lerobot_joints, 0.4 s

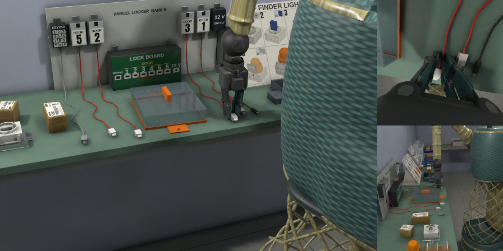R joints 136 -5 15 130 132 9 86, 529 -89 23, 0 0 -100, -40 -92 0, 17. Torso joints 631. Camera -577 1006 780, 68 -56 -46, -63 -77 1
{"j1.pos": 135.7, "j2.pos": -5.0, "j3.pos": 15.1, "j4.pos": 129.6, "j5.pos": 131.7, "j6.pos": 9.4, "j7.pos": 85.7, "grip.pos": 15, "t1.pos": 631.1}

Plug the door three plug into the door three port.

{"j1.pos": 140.6, "j2.pos": 5.4, "j3.pos": 22.0, "j4.pos": 128.4, "j5.pos": 129.5, "j6.pos": 23.4, "j7.pos": 75.7, "grip.pos": 0, "t1.pos": 630.9}
